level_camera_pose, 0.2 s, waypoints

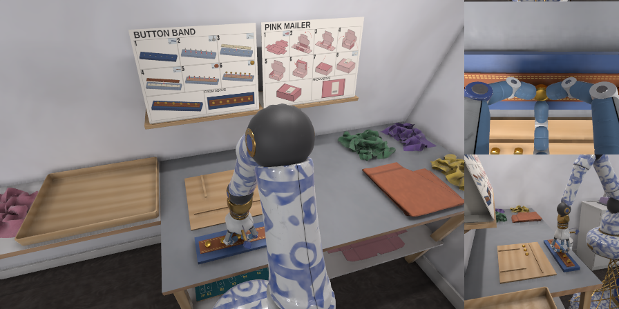R 23 733 393, 0 100 0, -96 0 27, 15, tips 0 -16 132, 13 7 132, -13 7 132. Base. Head -15 41. Camera 769, 0 66 75, 100 0 0
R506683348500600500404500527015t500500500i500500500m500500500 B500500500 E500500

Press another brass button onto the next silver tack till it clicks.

R506685348500600500404500527000t500503499i496498498m504498498
